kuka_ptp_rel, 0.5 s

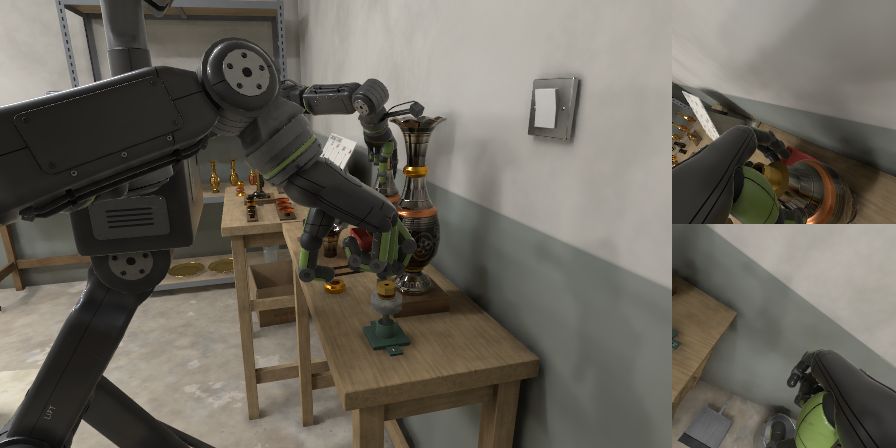R joints 98 116 -77 141 -97 75 -145, 286 -411 241, 0 0 -100, 99 -16 0, 26, tips 17 18 106, 16 76 108, 6 44 74, -10 40 66, -21 39 59. L joints 100 34 -94 94 65 -106 111, 545 210 224, -1 -1 -100, -55 -83 1, 59, tips 15 -10 124, 24 -84 125, 6 -84 125, -10 -40 66, -21 -39 60. Torso joints 448. Base. Camera 178 -793 429, 22 93 -30, 97 -23 -2

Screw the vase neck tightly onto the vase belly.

R: PTP_REL {A1 0.04, A2 -0.06, A3 0.15, A4 -0.06, A5 0.13, A6 0.14, A7 -0.02}
R: GRIP(26.3)
L: PTP_REL {A1 1.51, A2 -1.74, A3 -2.26, A4 -2.35, A5 2.48, A6 -1.12, A7 4.29}
L: GRIP(58.9)
